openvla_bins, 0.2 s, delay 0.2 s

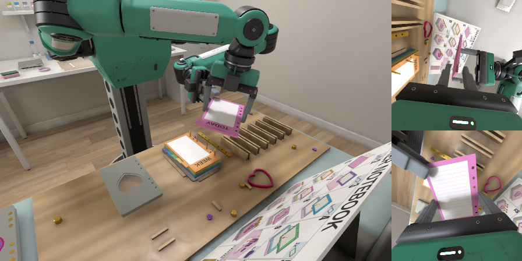R 76 -50 553, -16 81 56, 95 29 -15, 96. L 54 -96 626, 46 58 -67, 17 -80 -57, 28. Base. Camera 449, 0 -84 -55

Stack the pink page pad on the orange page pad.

121 132 133 128 116 115 200 138 125 135 132 85 140 66 128 128 128
